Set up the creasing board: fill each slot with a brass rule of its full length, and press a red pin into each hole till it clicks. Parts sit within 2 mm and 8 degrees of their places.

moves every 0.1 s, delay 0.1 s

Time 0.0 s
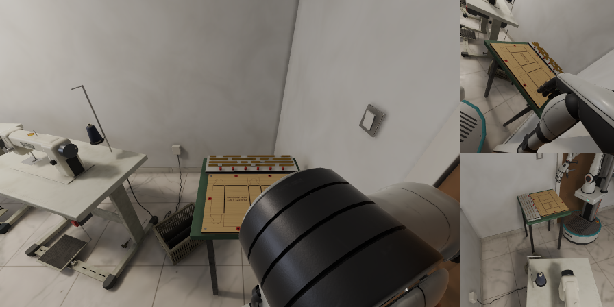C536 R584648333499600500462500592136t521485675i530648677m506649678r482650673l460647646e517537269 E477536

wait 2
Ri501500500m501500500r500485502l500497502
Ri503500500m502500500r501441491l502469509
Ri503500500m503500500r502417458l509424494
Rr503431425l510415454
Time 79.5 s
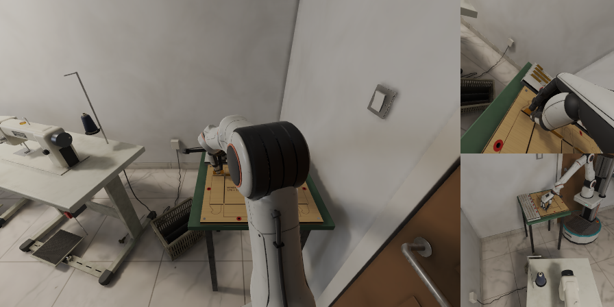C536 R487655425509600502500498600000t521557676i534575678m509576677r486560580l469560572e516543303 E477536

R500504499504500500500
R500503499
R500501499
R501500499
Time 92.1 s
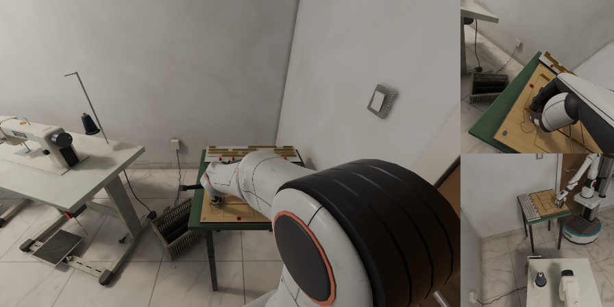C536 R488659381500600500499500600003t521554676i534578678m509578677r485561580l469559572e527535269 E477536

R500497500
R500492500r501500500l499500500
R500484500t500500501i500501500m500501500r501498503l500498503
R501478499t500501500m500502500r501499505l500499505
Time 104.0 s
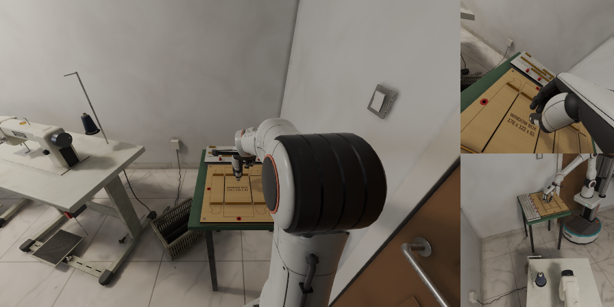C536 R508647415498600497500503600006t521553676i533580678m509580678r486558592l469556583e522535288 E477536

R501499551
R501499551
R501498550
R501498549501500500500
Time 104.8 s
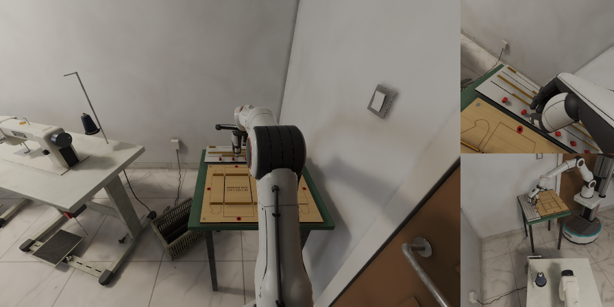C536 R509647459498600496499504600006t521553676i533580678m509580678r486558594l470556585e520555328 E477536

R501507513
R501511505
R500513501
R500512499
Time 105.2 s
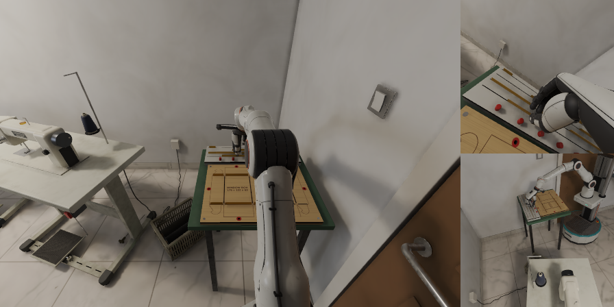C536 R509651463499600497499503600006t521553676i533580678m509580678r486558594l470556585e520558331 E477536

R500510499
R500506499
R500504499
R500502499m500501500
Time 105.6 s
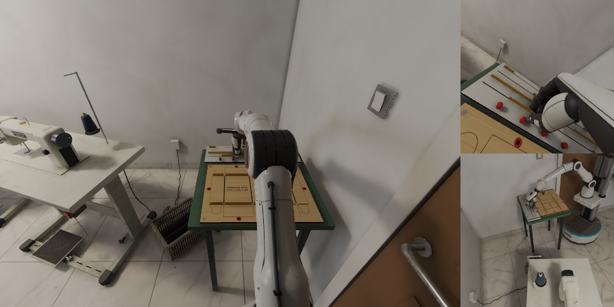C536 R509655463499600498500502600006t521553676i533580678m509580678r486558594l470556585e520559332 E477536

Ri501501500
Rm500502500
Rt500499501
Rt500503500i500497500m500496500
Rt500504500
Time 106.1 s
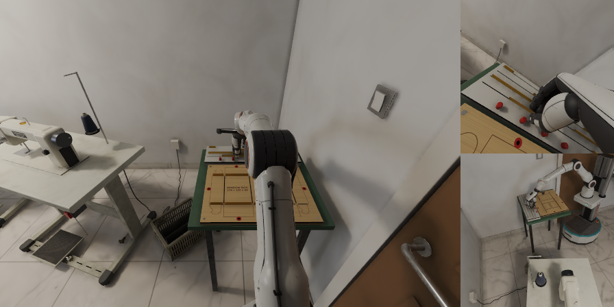C536 R509655463498600498500502600006t521553677i534580678m509580678r486558594l470556585e520559332 E477536

Rt500505500i500496500m500495500
Rt500505500i500496500m500496500
Rt500505499i500496500
R500502499t501507497i499499499m500498498r500500499l500500499
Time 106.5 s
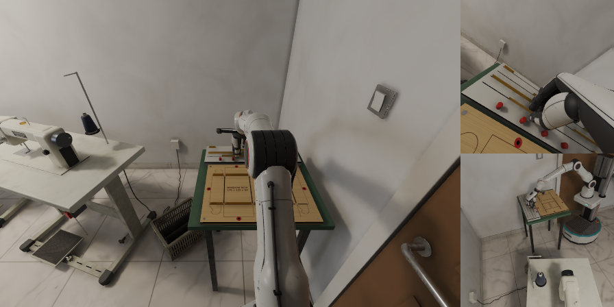C536 R509655463498600498500502600000t521555678i534576678m509576678r486558594l470556585e520559333 E477536

R500500499t502514495i498497498m499495497r500500496l500500496
R500496499t502520493i498494497m499492496
R500488499t502518494i498493497m499492496r500500496l501501496
R500479499i499492497m499491496r500500496l501501496
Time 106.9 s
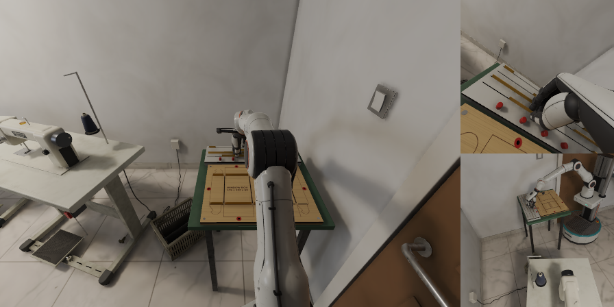C536 R509653463499600498499502600000t521558676i533576677m509576678r486558590l470556581e520558332 E477536

R500475498500501500500r500500496
R500480495500503500500r499501496l500501497
R498488491500506499500r499501496l500501497
R496494486500510499500
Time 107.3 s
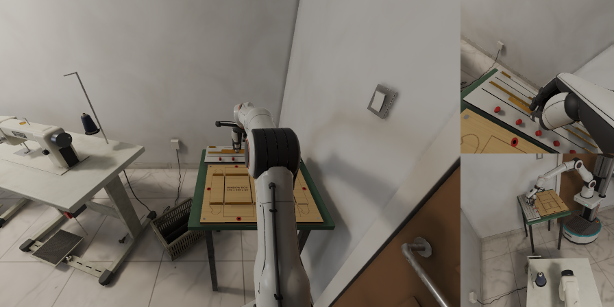C536 R508645461499600498505502600000t521558676i534576677m508575678r486558584l470558576e520555328 E477536

R495498481500514499500r500501496l500501497
R494499477500517499500
R493499476499518499500
R493500476499518499500r500502498l500501499
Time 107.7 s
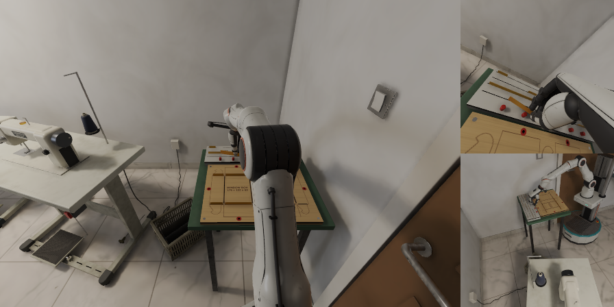C536 R506645452499600498529502596000t521558676i534576677m508575678r486559581l469559573e516550321 E477536

R493500476499518499500
R493499476499518499500
R493499475499518499500
R494500476499518499500
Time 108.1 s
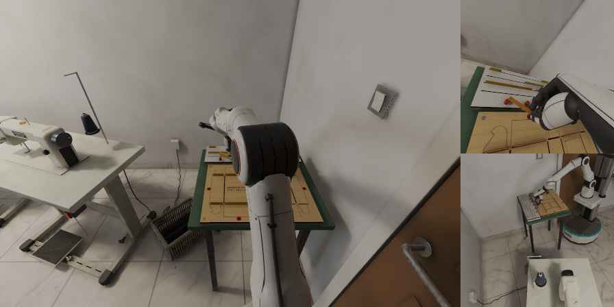C536 R506646441499600499550501586000t521558676i534576677m508575678r486560580l469560573e517549315 E477536

R494500476498518499500
R493500476498518499500
R493499475499518499500
R494500475499518499500
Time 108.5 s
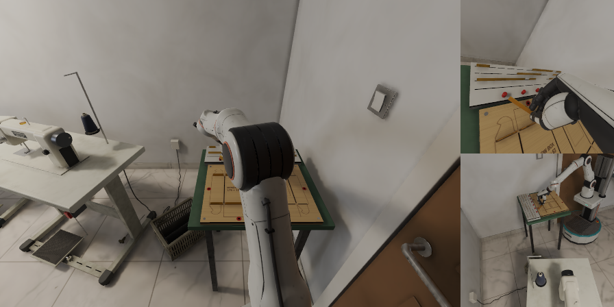C536 R503646429499600499575501566000t521558676i534576677m508575678r486560580l469560572e513547311 E477536

R494500476498518499500
R493501475498519499500
R493501475498518499500
R494501476498518500500
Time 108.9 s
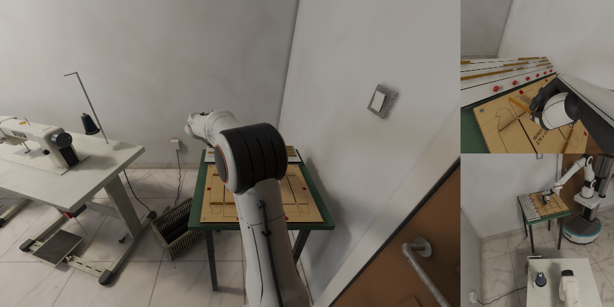C536 R500646419500600499590500543000t521558676i534576677m508575678r486560580l469560572e510547310 E477536

R494500476498518500500
R494500476498518499500
R494501476498518499500
R494504478499517500500
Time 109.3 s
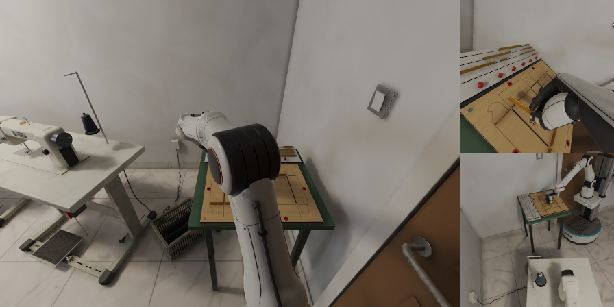C536 R498646410501600498598500520000t521558676i534576677m508575678r486560580l469560572e508548310 E477536

R495507481499514500500
R497510486498510500500
R498511492498505500500
R499510497499502500500
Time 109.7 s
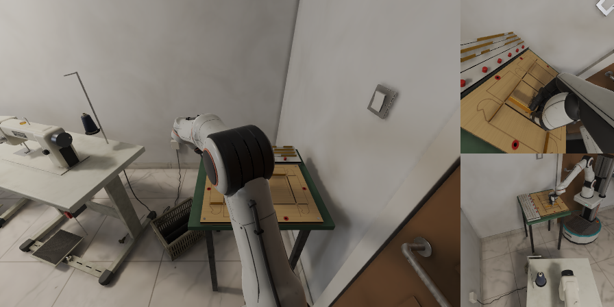C536 R496650403501600498600499502000t521558676i534576677m508575678r486560580l469560572e506549311 E477536

R500508498t501516494m500491495
R501505499
R501503499
hold
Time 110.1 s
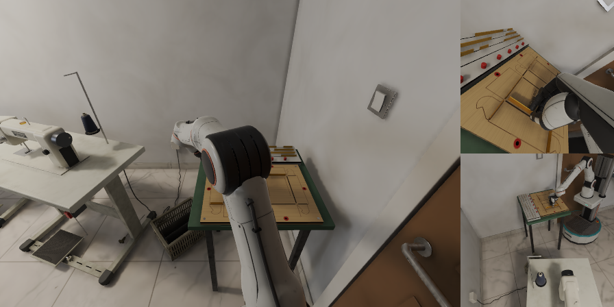C536 R496653402501600497600499501000t521557676i534575677m509575677r486560580l469560572e505550312 E477536

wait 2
R501500500
R501502500500499500500
R501504499
R501505499500499500500
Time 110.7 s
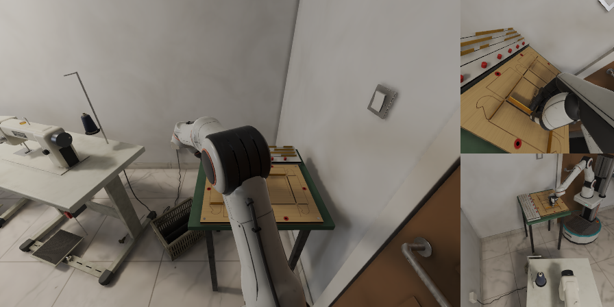C536 R496654403501600497600499502000t521557676i534575677m509575677r486560580l469560572e505550313 E477536

R501503499
R501502499
hold
R500500500
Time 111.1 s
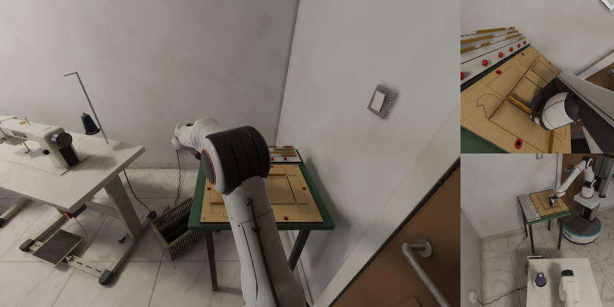C536 R496656402501600497600499502000t521557676i534575677m509575677r486560580l469560572e505550313 E477536

R499500500
R499501500
R500501500501500501500
R501502500502500501500
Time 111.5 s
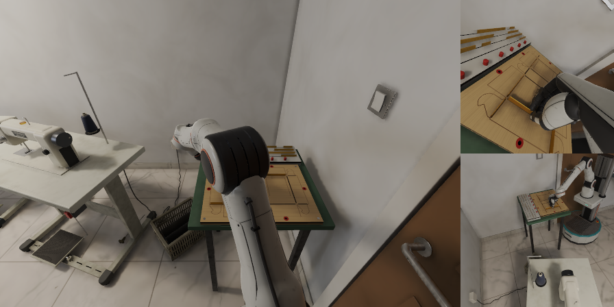C536 R495657403501600497600499502000t521557676i534576677m509575677r486560580l469560572e505551313 E477536

R502503499503499500500
R501504498
R501503498501500500500
R501504498
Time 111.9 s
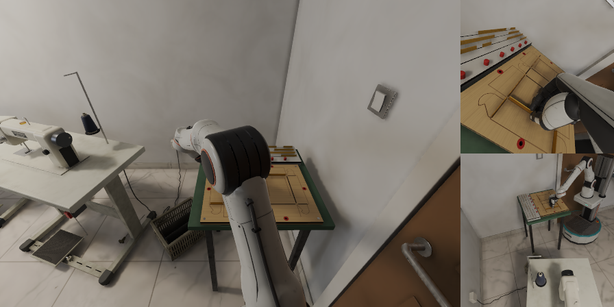C536 R496658403501600500600499503000t521557676i534575677m509575677r486560580l469560572e505550312 E477536

hold
R501499499
hold
hold
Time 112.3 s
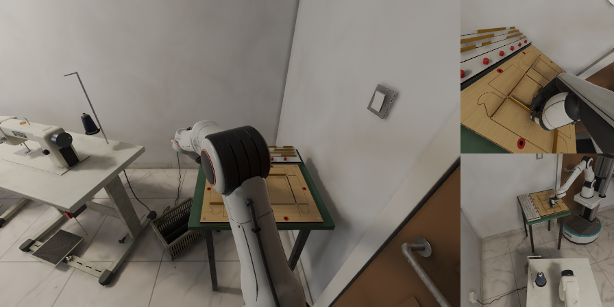C536 R496659403501600500600499503000t521557676i534575677m509575677r486560580l469560572e505550312 E477536

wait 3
Rt501515495i498494498m499492497
R500499500t500507498i499497499m499497498
Rt500499500i501500500m500500499
Rt500499500i500501500m500501500
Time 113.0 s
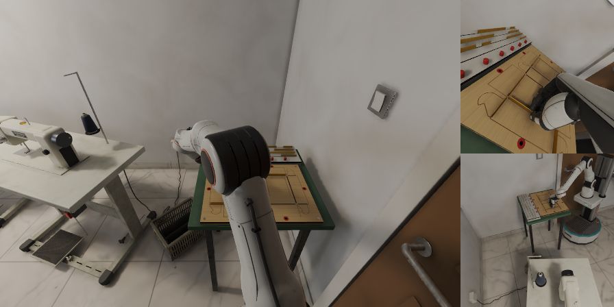C536 R496659403501600500600499503000t521557676i534576677m509575677r486560580l469560572e505550312 E477536

Rt500498500i500502500m500501500
Rt500498500i500502500m500502500
Ri500502500m500502500
Ri500501500
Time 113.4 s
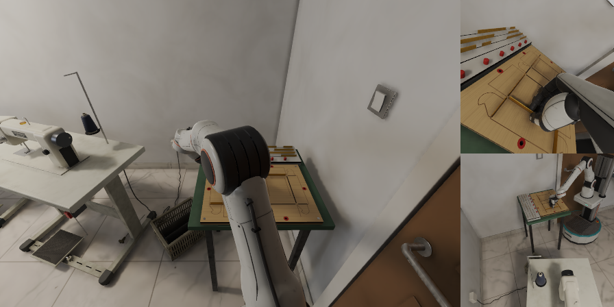C536 R496659403501600500600499503002t521554676i534578678m509578677r486560580l469560572e505550313 E477536

hold
R501496499t500499500
R501491499
R501484499m500501500r500500504l501497503
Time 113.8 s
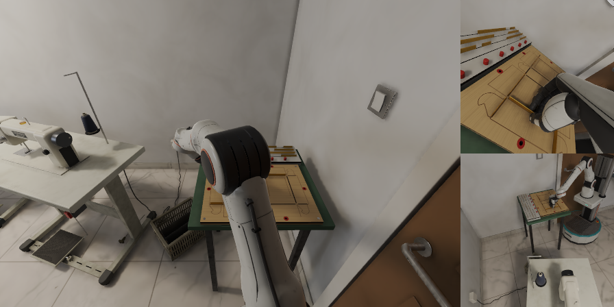C536 R496658403501600500600499503004t521553676i534579678m509579677r486560580l469560572e505550312 E477536

R501478499i500501500m500502500r500498505l500498504
R500478502500499500500r500496506l501497508
R499483505500497500500r500498508l500499505
R497491511500492500500t500499500i500501500r500500506
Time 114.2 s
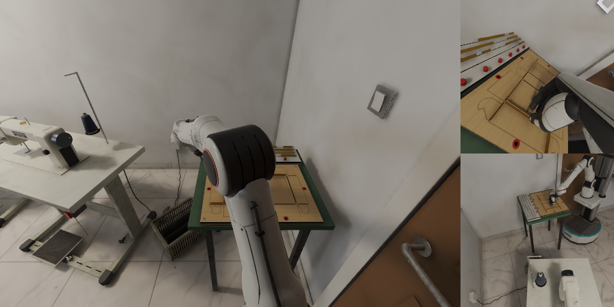C536 R495649404501600500600499505006t521553676i534580678m509580677r486557587l469556580e506548310 E477536

R495496518500488500500r500500506l501500502
R494499523500485500500l501500502
R494499525500483501500l501500502
R493499526501482501500l500500502
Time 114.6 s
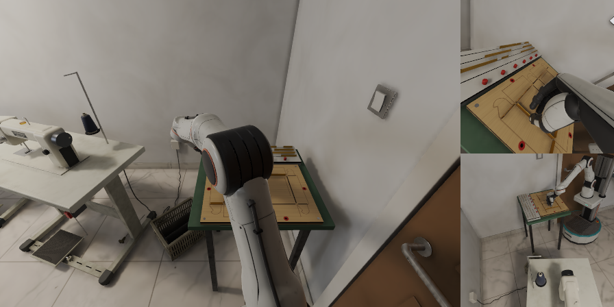C536 R493648412501600499597500523007t521552676i534580678m509580677r486557593l470556582e505549311 E477536

R493498527501482501500
R493499527501482500500l500499502
R493499528501481500500r500500501
R493499527501481501500
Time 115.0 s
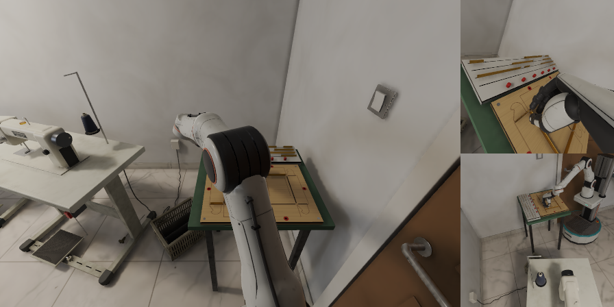C536 R489648425500600498585500552007t521552676i534580678m509580677r486557593l469555584e505552315 E477536

R493498527501482501500
R493499527502482501500
R492499528502482501500
R493498528501482501500
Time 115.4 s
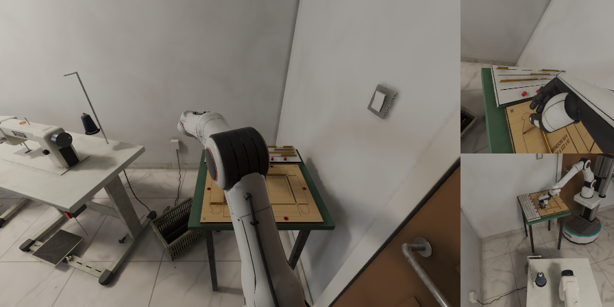C536 R486648436500600498570501571007t521552676i534580678m509580677r486557594l469555585e506553318 E477536

R493498527501482501500
R493498527501482502500
R493499527501482502500
R493499528502482501500
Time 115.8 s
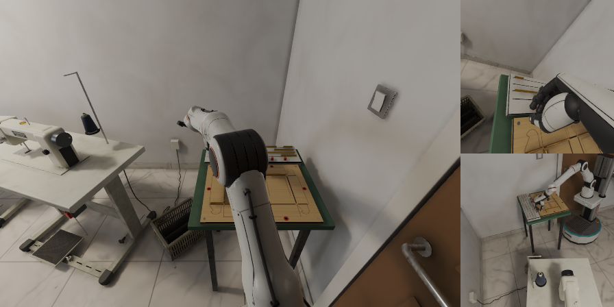C536 R482648450499600497545503589007t521552676i534580678m509580677r486557594l469555585e507558325 E477536

R493498528502482501500
R493498527501482501500
R493499527501482501500
R493501526501483502500
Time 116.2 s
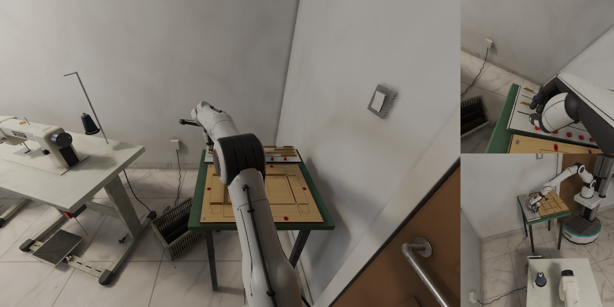C536 R478648462500600497518503598007t521552676i534580678m509580677r486557594l469555585e507566332 E477536

R494504524501485502500
R496506518502488502500
R497506511502493501500
R499502505501496501500
